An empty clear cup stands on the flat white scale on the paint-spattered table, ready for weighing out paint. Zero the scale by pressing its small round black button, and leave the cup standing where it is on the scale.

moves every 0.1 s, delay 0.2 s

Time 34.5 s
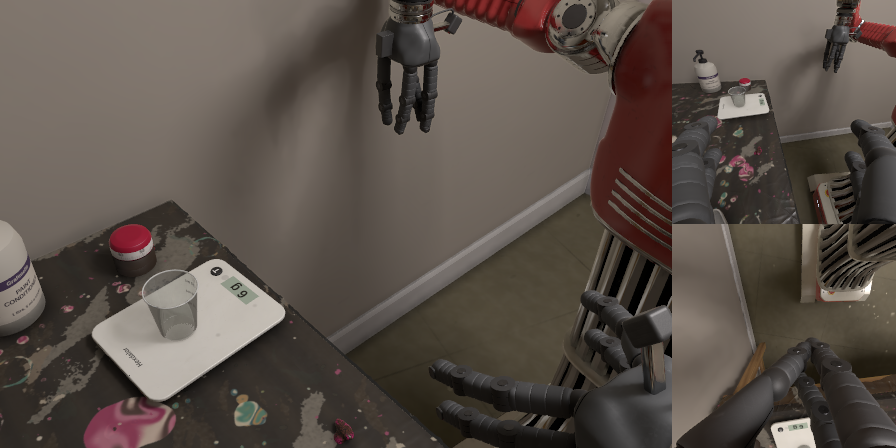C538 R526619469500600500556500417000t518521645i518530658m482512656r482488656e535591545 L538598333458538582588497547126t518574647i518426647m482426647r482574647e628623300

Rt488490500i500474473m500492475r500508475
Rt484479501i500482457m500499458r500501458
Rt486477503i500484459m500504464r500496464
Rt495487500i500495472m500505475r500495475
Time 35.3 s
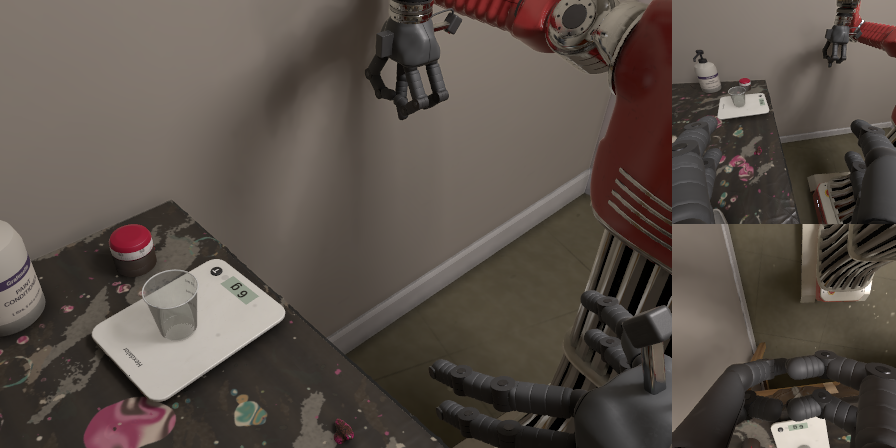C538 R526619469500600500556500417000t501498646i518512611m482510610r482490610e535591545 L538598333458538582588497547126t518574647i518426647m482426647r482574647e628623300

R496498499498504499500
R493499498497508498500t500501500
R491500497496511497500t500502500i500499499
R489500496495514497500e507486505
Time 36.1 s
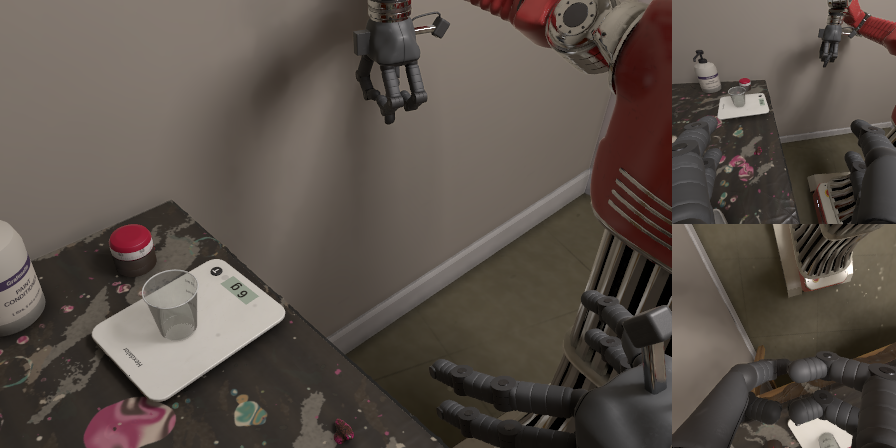C538 R519620467506599490530488405000t500500647i518511608m482511608r482489608e540582548 L538598333458538582588496547126t518574647i518426647m482426647r482574647e628623300

R486500494493517496500
R486500494493518496500
R486501494494518496500
R486501495494518496500
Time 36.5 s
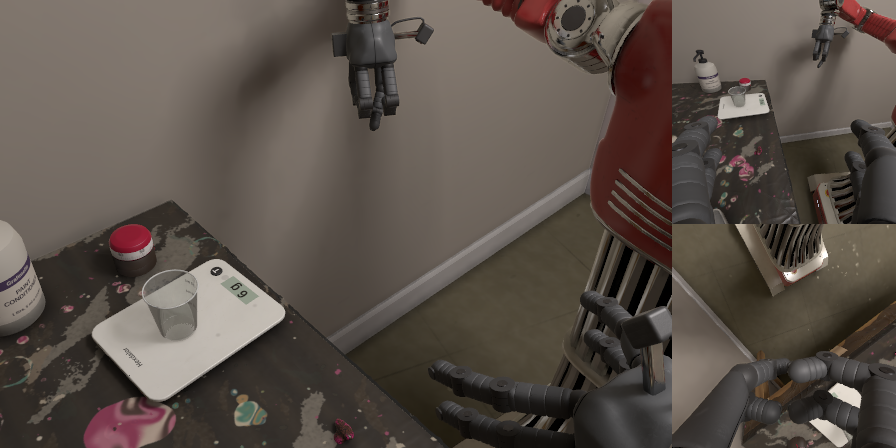C538 R513620463509597478501477403000t500500647i518511608m482511608r482489608e542579549 L538598333458538582588497547126t518574647i518426647m482426647r482574647e628623300

R486502495494517496500
R487501494493517496500
R487501494493517496500
R487501494494518496500
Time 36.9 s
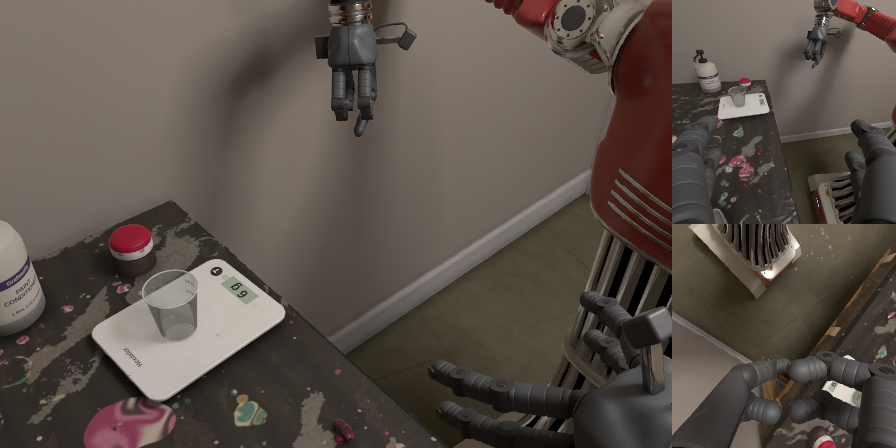C538 R508622461508595469479471407000t500500647i518511608m482511608r482489608e544577550 L538598333458538582588497547126t518574647i518426647m482426647r482574647e628623300

R486502494494518495500
R486503494494518495500
R487503495494517496500
R488502495494517496500
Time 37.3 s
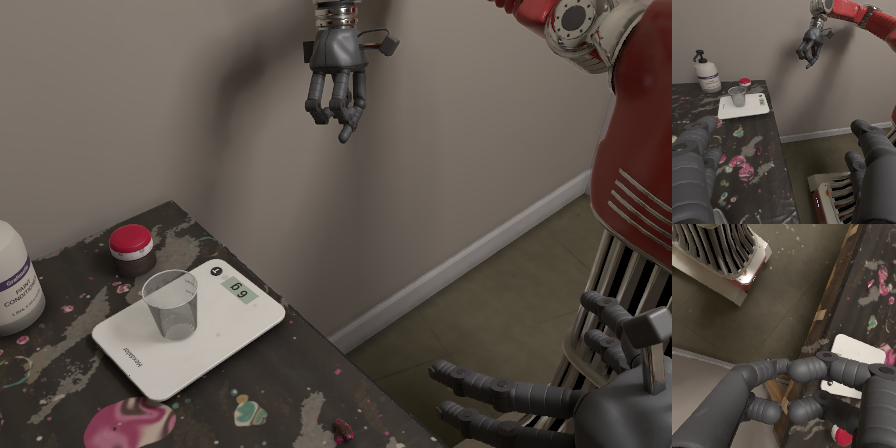C538 R502623458505591459454466418000t500500647i518511608m482511608r482489608e544576550 L538598333458538582588497547126t518574647i518426647m482426647r482574647e628623300

R488502494493518496500
R487503493493518496500
R487503494494518496500
R488503494494517496500
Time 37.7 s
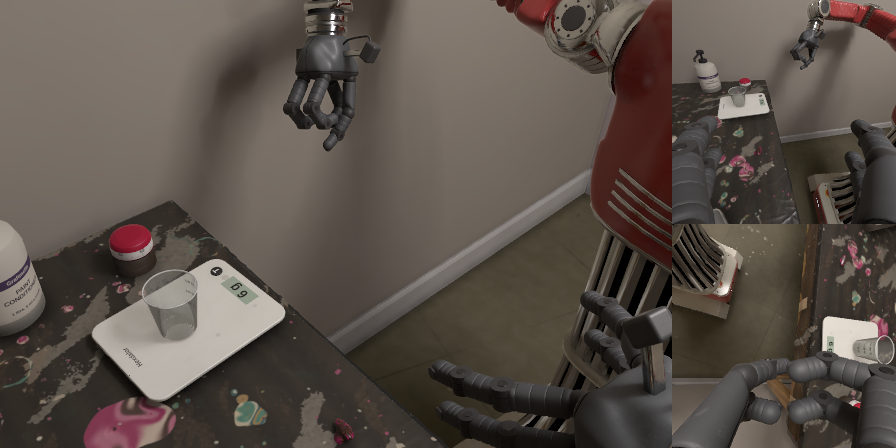C538 R496624455500587450434463435000t500500647i518511608m482511608r482489608e545574550 L538598333458538582588497547126t518574647i518426647m482426647r482574647e628623300

R488504494494517496500
R488504494493518496500
R488504494493518496500
R488504494494517496500
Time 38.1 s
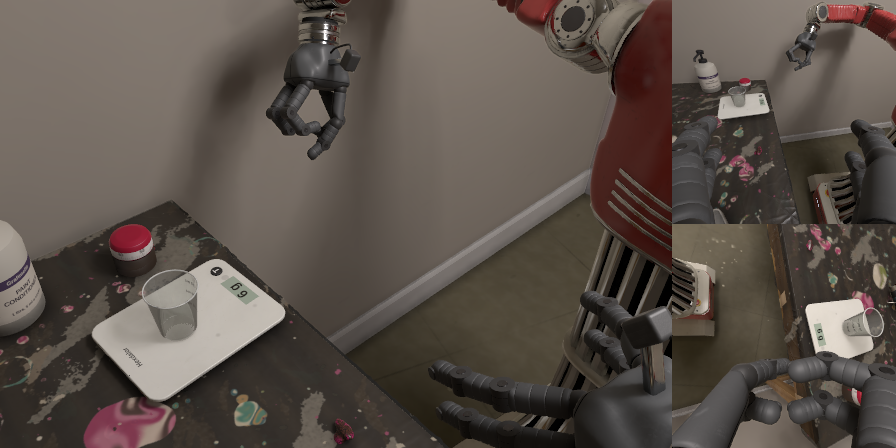C538 R490626452492583444418463457000t500500647i518511608m482511608r482489608e545574550 L538598333458538582588497547126t518574647i518426647m482426647r482574647e628623300

R489505493494517496500
R488505493494518496500
R489505494494518495500
R489505494494517496500
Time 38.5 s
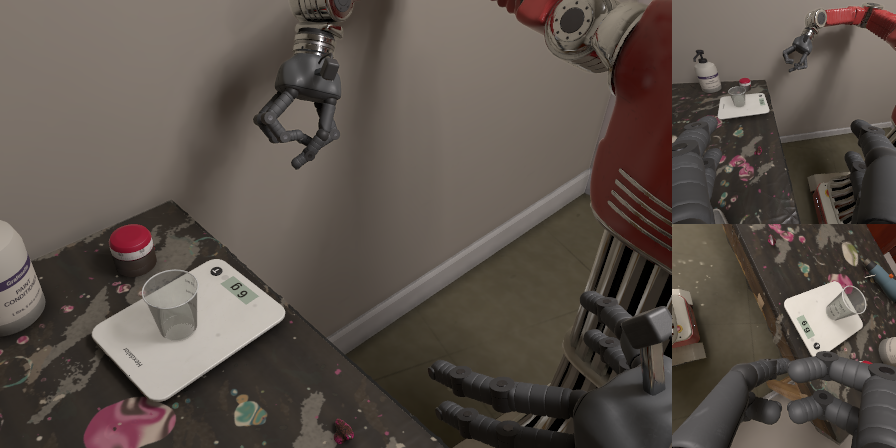C538 R485629449482578441408465482000t500500647i518511608m482511608r482489608e545574550 L538598333458538582588497547126t518574647i518426647m482426647r482574647e628623300

R489506494494517496500
R490506493493518496500
R490507493493518496500
R490507493494517496500
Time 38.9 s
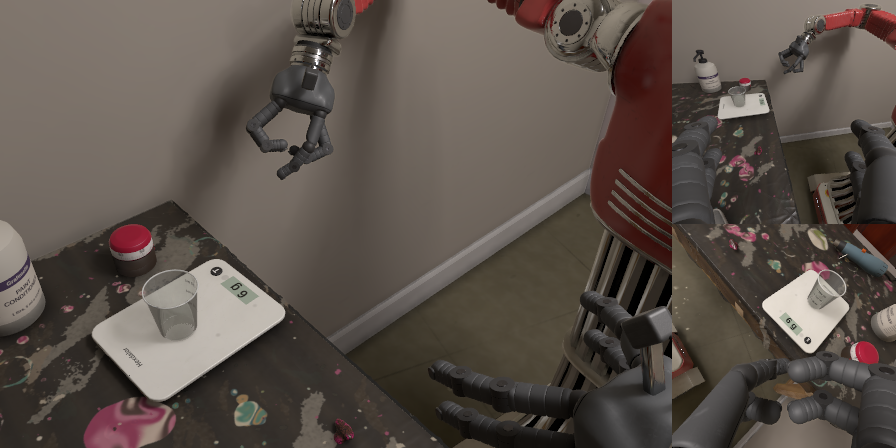C538 R480631447472575440405471509000t500500647i518511608m482511608r482489608e543576549 L538598333458538582588497547126t518574647i518426647m482426647r482574647e628623300

R490507493494517496500
R490508493494518495500
R490508494494518495500
R491508494494518496500
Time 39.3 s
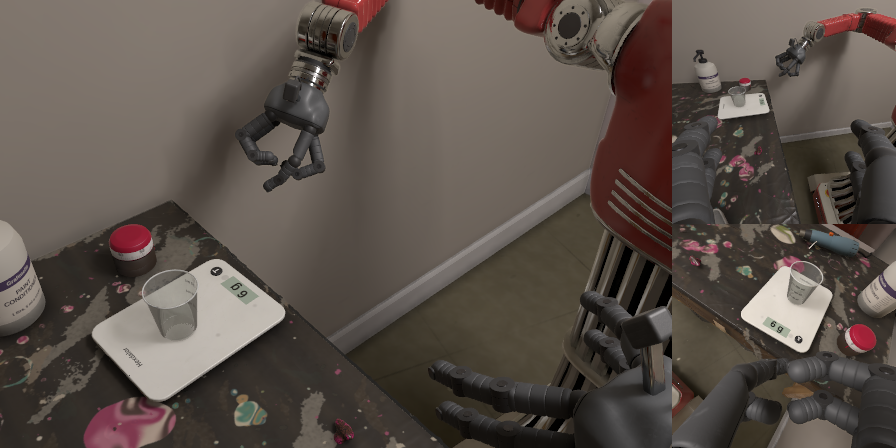C538 R475635444462572441408479534000t500500647i518511608m482511608r482489608e540582548 L538598333458538582588497547126t518574647i518426647m482426647r482574647e628623300

R491509494494518496500
R492509494494518496500
R492510494493518496500
R493509494494517496500
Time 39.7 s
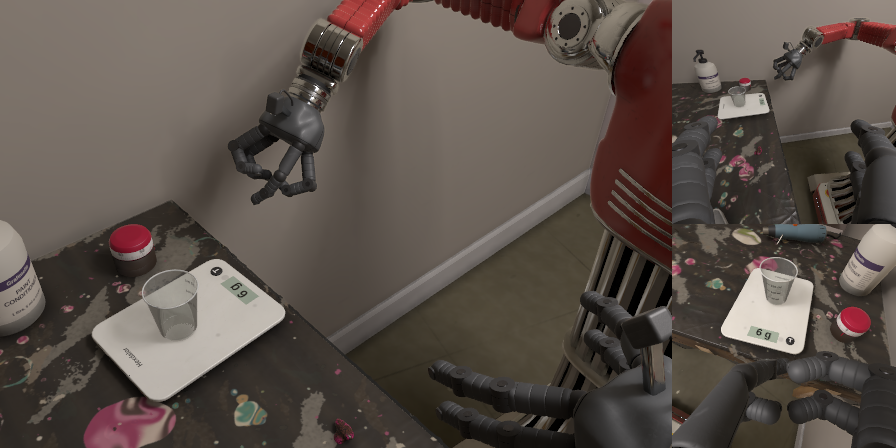C538 R471640441451569447421490560000t500500647i518511608m482511608r482489608e536592546 L538598333458538582588497547126t518574647i518426647m482426647r482574647e628623300

R494509494495515496500
R495506495496512497500
R497505497496509498500
R499502499498506499500
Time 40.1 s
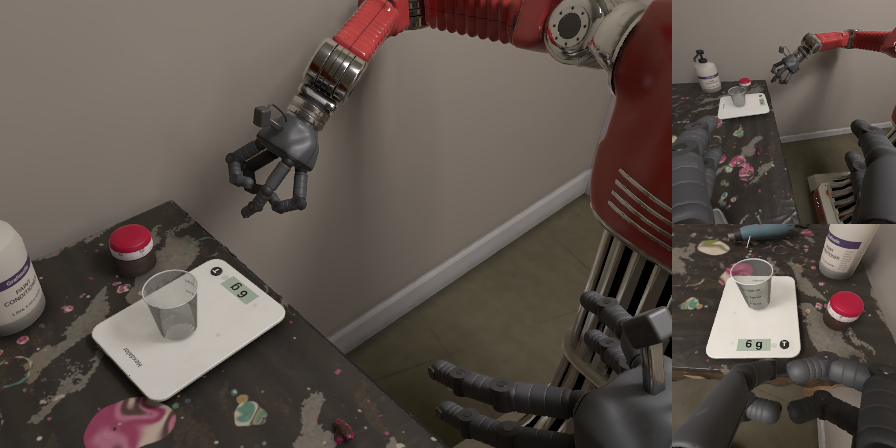C538 R468643439445569452432498574000t500500647i518511608m482511608r482489608e534603542 L538598333458538582588497547126t518574647i518426647m482426647r482574647e628623300

hold
hold
hold
hold
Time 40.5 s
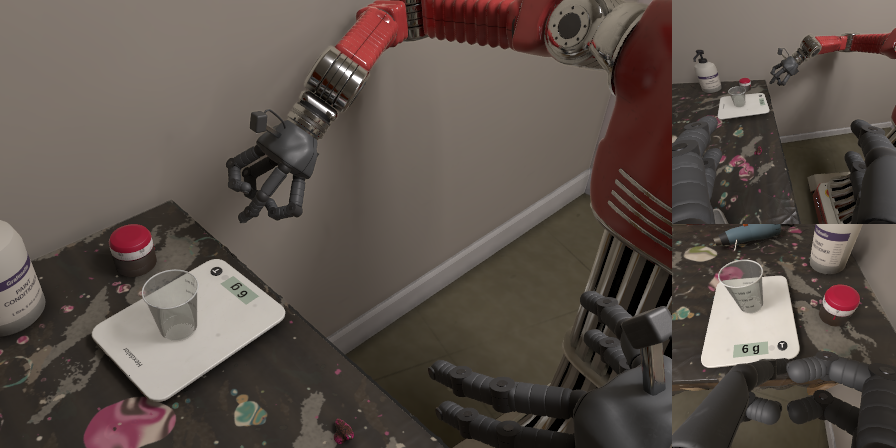C538 R467644438443568454437500577000t500500647i518511608m482511608r482489608e533606541 L538598333458538582588497547126t518574647i518426647m482426647r482574647e628623300

hold
R501498500
hold
hold
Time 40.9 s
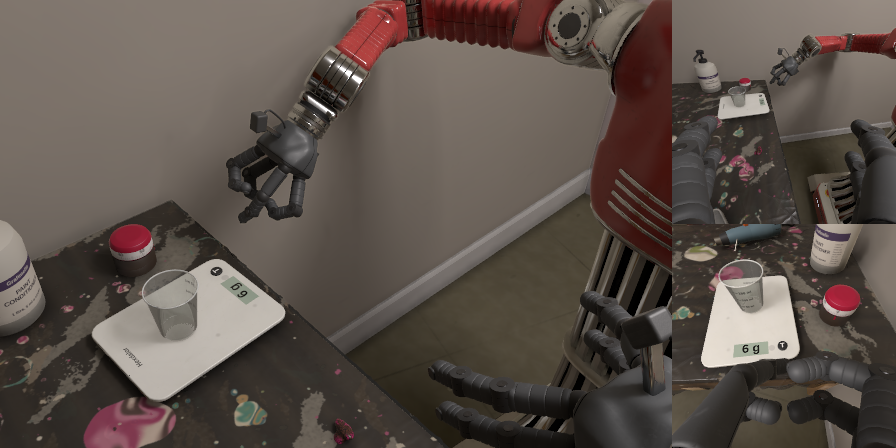C538 R467644438443568454436500577000t500500647i518511608m482511608r482489608e533606541 L538598333458538582588497547126t518574647i518426647m482426647r482574647e628623300

R500498500
R495501495
R489505490
R484511486
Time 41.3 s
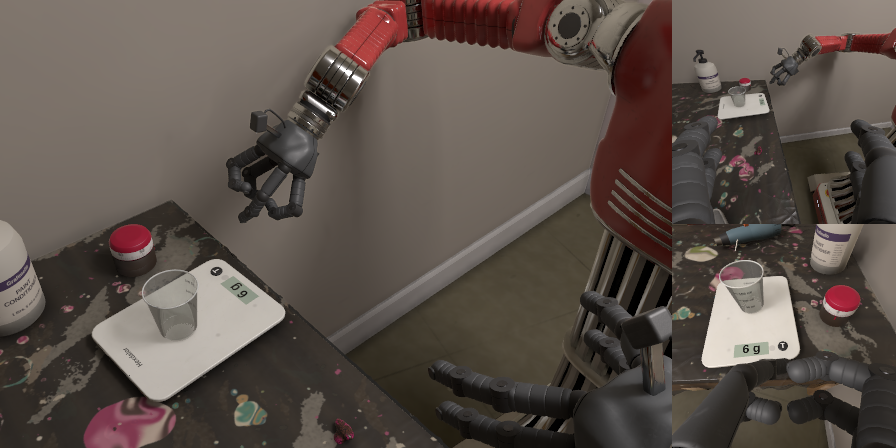C538 R466645437444568454436500577000t500500647i518511608m482511608r482489608e533608540 L538598333458538582588497547126t518574647i518426647m482426647r482574647e628623300

R482514484
R483518484499500500500
R485522486
R491522492500500500500
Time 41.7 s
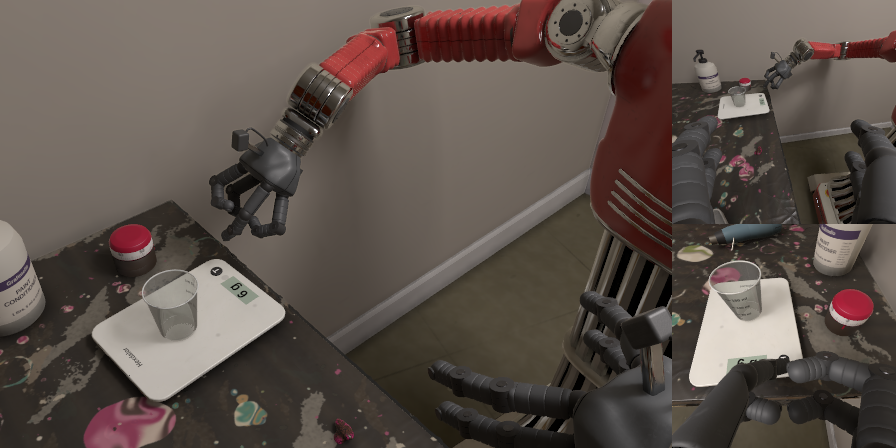C538 R459652430444568453436501577000t500500647i518511608m482511608r482489608e529619532 L538598333458538582588497547126t518574647i518426647m482426647r482574647e628623300

R496519496
R499516499
R500514500
R501508501
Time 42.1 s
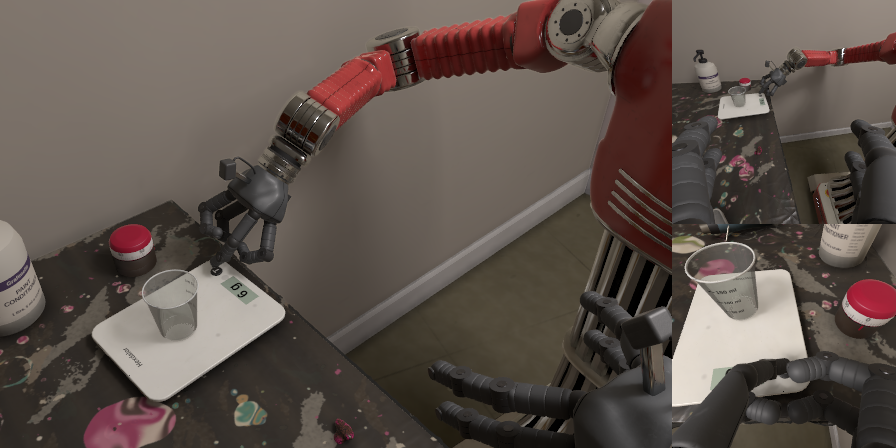C538 R457659429444569453436500577000t500500647i518511608m482511608r482489608e529625528 L538598333458538582588497547126t518574647i518426647m482426647r482574647e628623300

hold
hold
hold
R500496501t498498500
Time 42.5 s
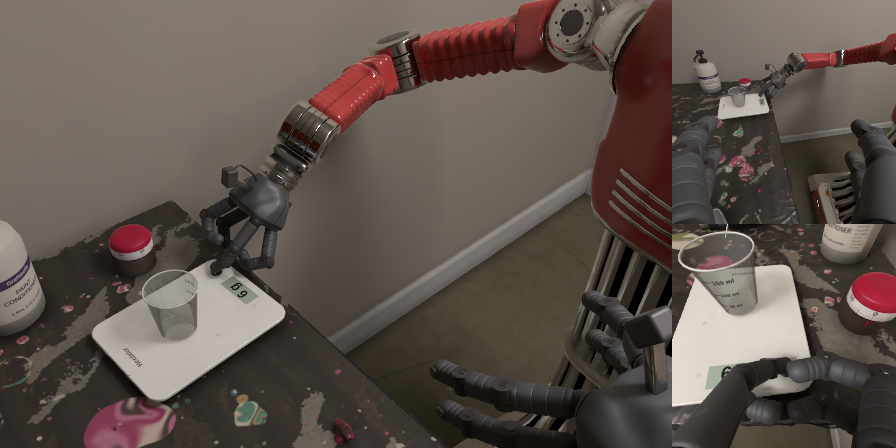C538 R457660428444568453436500577000t501501647i518511608m482511608r482489608e529626528 L538598333458538582588497547126t518574647i518426647m482426647r482574647e628623300

R500488502
R503477504e497486505
R508469507
R516464513t500501500
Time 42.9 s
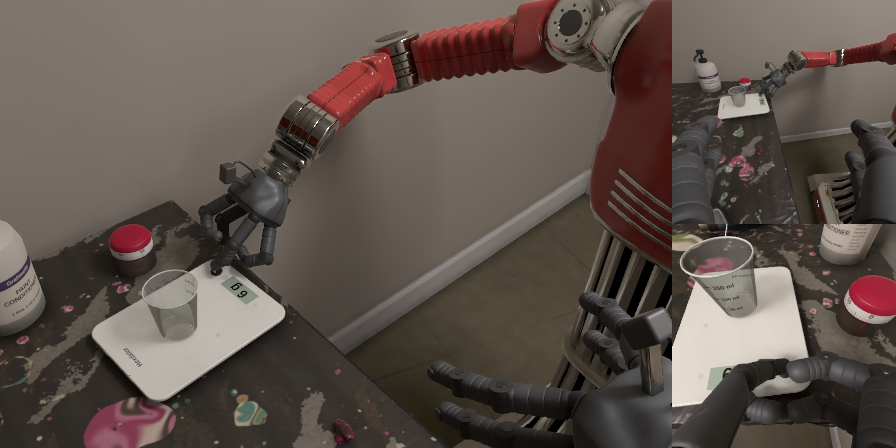C538 R457656429444568453436500577000t500499647i518511608m482511608r482489608e529624529 L538598333458538583588496547126t518574647i518426647m482426647r482574647e628623300

R523464519t501501500
R528467523
R530470525
R528475523
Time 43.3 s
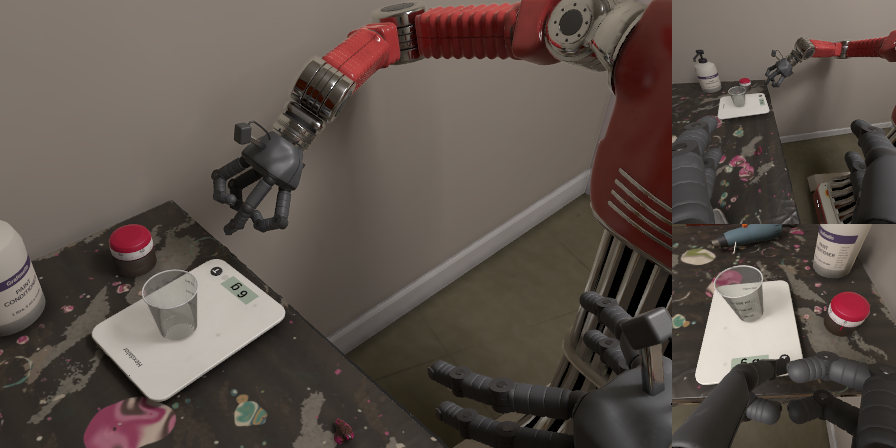C538 R467641437444568453436500577000t500500647i518511608m482511608r482489608e532610538 L538598333458538583588496547126t518574647i518426647m482426647r482574647e628623300

R522483517
R512491509
R504496504
hold
